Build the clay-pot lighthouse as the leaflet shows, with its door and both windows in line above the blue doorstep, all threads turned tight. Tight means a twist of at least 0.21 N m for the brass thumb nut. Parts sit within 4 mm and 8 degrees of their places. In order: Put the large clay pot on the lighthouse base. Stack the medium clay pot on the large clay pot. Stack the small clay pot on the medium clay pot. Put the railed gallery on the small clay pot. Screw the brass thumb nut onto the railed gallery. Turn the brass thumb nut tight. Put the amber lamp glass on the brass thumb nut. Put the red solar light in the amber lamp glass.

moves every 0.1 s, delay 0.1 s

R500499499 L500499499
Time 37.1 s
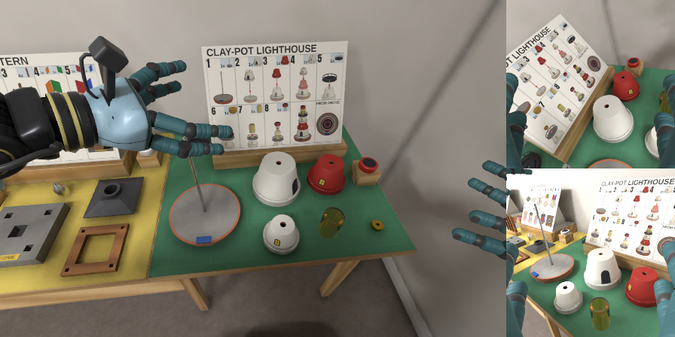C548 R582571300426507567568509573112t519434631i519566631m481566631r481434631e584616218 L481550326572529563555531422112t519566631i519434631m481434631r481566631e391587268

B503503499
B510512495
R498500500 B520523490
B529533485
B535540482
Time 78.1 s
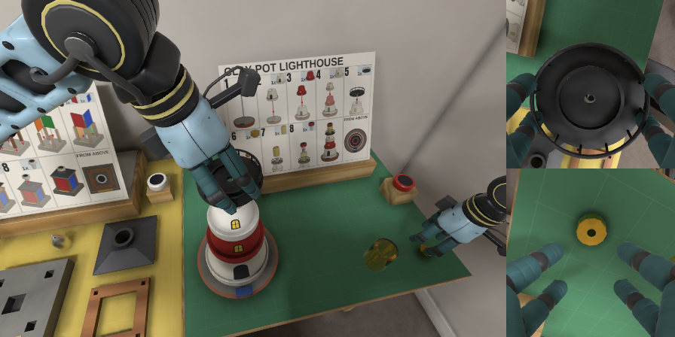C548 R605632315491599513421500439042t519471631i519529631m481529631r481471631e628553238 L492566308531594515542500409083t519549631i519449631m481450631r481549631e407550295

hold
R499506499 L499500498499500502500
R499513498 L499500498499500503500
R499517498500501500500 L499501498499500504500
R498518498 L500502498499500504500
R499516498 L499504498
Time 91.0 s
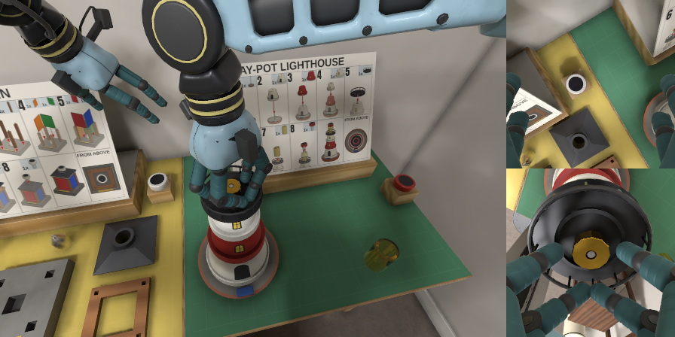C548 R496573305513599494558497581041t518471631i519528631m481507627r481493627e562507287 L442564350514591540594500466112t518564631i519436631m481436631r481564631e389549278

R505500509500425500500e508514512
R503500509500425500500e508515512
R501499509500425499500e509515512
R498499509500425499500e509516511
R496499508500425499500e509516511
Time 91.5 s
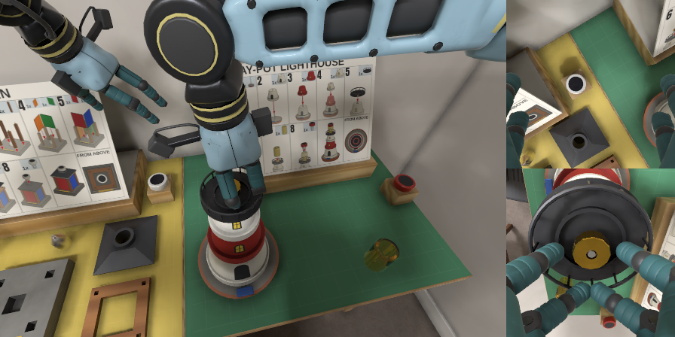C548 R497572310512599509456497590041t518471631i519528631m481507627r481493627e566513292 L442564350514591540594500466112t518564631i519436631m481436631r481564631e389549278

R494499507500425499500e510517511
R493499505500425499500e510518511
R492500503500425499500e510519511
R491500501500425499500e509520510
R491499499501425500500e508521510
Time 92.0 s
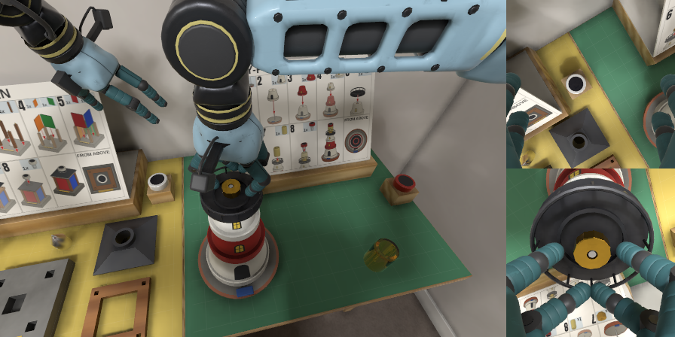C548 R493572312499599515400499503041t518471631i519528631m481507627r481493627e570520297 L442564350514591540594500466112t518564631i519436631m481436631r481564631e389549277

R491499496501425500500e507521510
R492499494501425500500e506522510
R493500492501425500500e503523510
R495500491501425500500e501522509
R497499490501425500500e499520508
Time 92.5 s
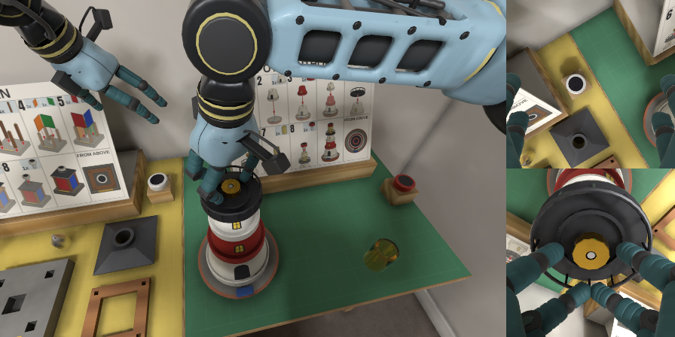C548 R489572310486599507450499413041t518471631i519528631m481507627r481493627e572529301 L442564350514591540594500466112t518564631i519436631m481436631r481564631e389549277

R499499489501425500500e497520508
R501499489500425500500e495518507
R502500489500425500500
R505500489500425501500
R507500490500425501500e489517506
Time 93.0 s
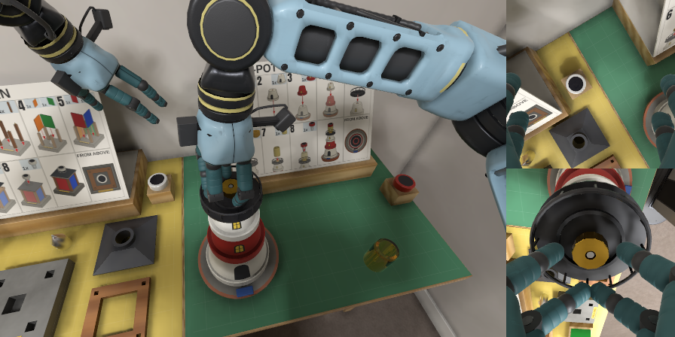C548 R489572306487599492553500415041t518471631i519528631m481507627r481493627e570537303 L442564350514591540594500466112t518564631i519436631m481436631r481564631e389549277

R508499492500429501500e491512504
R507499495500449500500e491508503
R504499497500472500500e496503501
Re497503501
hold
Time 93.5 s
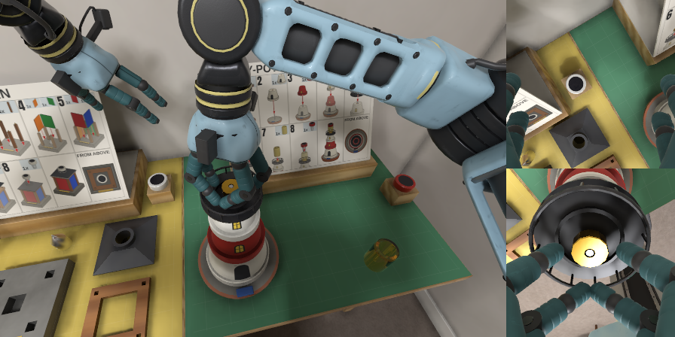C548 R492572304495599485594500466041t518471631i519528631m481507627r481493627e567540305 L442564350514591540594500466112t518564631i519436631m481436631r481564631e389549277

hold
hold
Rt500511500i500489500m500507504r500493504
hold
Rt500511500i500489500m500507504
R501500499501504500500t500499500i500499500m500501502r500500501
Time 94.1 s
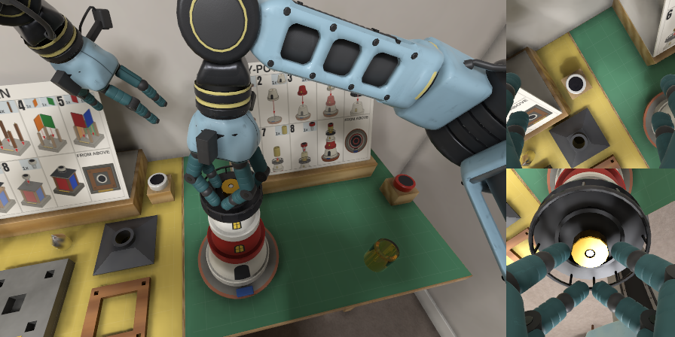C548 R492572304495599485594500466027t518479631i519521631m481511630r481488630e567540305 L442564350514591540594500466112t518564631i519436631m481436631r481564631e389549277

R498500500501524500500t500503498i500493497m500493498r500507497
R496500502500547501500t500507497i500487495m500486495r500514495e509492497
R495500504500564501500t500509497i500485495m500486494r500514494e511489496
R495499506500572501500t500510497i500485495m500489495r500511495e511486495
R496499507500574501500r500510496e510484494
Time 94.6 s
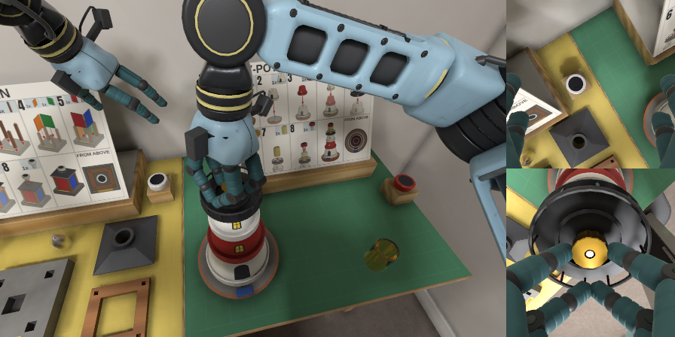C548 R490572305488599491565500424025t518479630i519520630m481506629r481494628e570537304 L442564350514591540594500466112t518564631i519436631m481436631r481564631e389549277

R498499509500575501500e508482493
R500499509499575501500t500510497e505481493
R502499509499576501500e502479492
R505499508500576501500e500479492
R507499507500575500500e497478491
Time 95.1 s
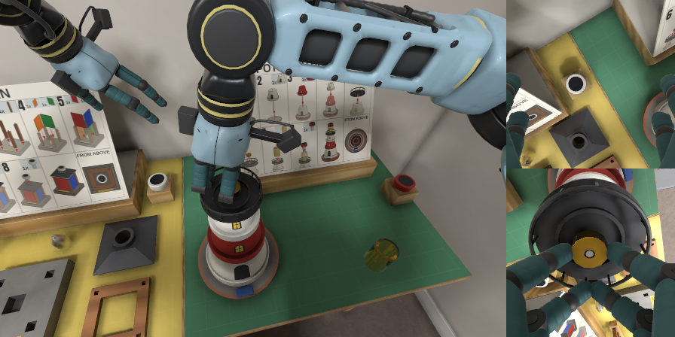C548 R489572309485599506464500407024t518479630i519520630m481506629r481495629e572529300 L442564350514591540594500466112t518564631i519436631m481436631r481564631e389549277

R508499506500575500500e494479491
R510499504500575500500e492479491
R511499502500575501500e491480491
R511500500500575501500e490481491
R511500498500576501500e489482491
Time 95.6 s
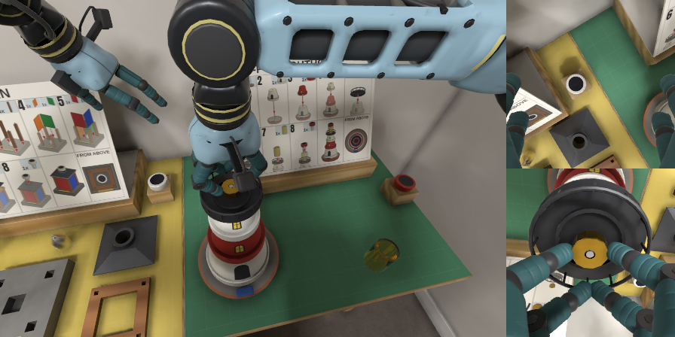C548 R492572312498599516401500488024t518480630i519520631m481506629r481495629e570520296 L442564350514591540594500466112t518564631i519436631m481436631r481564631e389549277

R511499496500576500500e487483491
R510499494500575500500e488484491
R509499492500575500500e489486491
R507500491500575500500e490487491
R505500489500575500500e491488491
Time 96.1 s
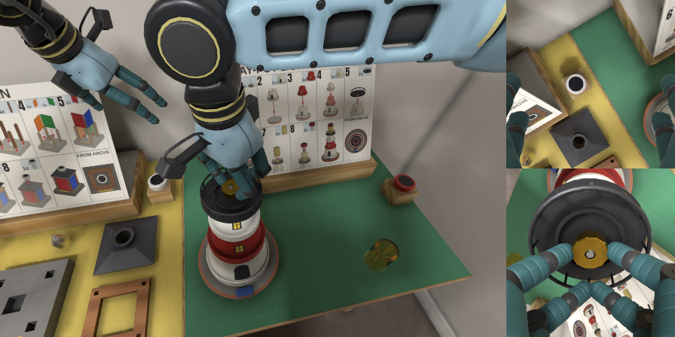C548 R497572310512599509443500582024t518480630i519520631m481506629r481495629e565513293 L442564350514591540594500466112t518564631i519436631m481436631r481564631e389549277

R503499489500575500500e492488491
R501499489500575500500e494488490
R499499489500575500500e496488490
R497500490500575500500e497488489
R495500491500575500500e498487488
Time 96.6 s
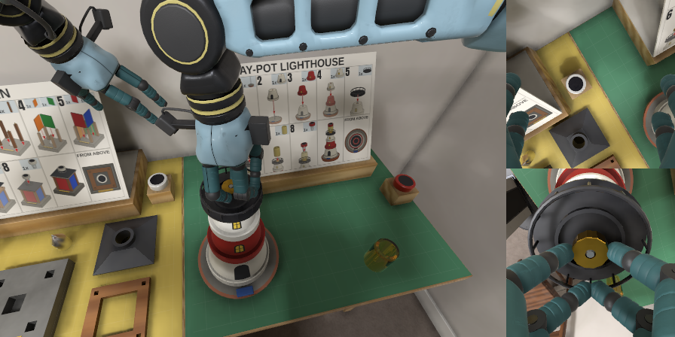C548 R497572306514599493546500589024t518480630i519520631m481506629r481495629e562508288 L442564350514591540594500466112t518564631i519436631m481436631r481564631e389549278

R494499493500572500500e499487487
R495499495500552500500
hold
hold
hold
